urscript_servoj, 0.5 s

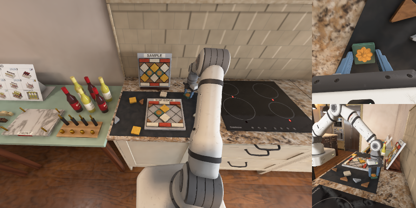R joints 15 50 81 0 49 49, 675 -163 935, 0 0 -100, -90 -44 0, 51. Torso joints 574. Base. Camera 2 143 1603, 66 -5 -75, -8 -100 0
servoj([0.2608, 0.8731, 1.4130, 0.0045, 0.8524, 0.8483])
rq_move(137)
set_torso([0.574])
set_base([0.000, 0.000, 0.0000])

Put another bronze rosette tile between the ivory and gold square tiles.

servoj([0.2605, 0.8741, 1.4080, 0.0033, 0.8592, 0.8436])
rq_move(164)
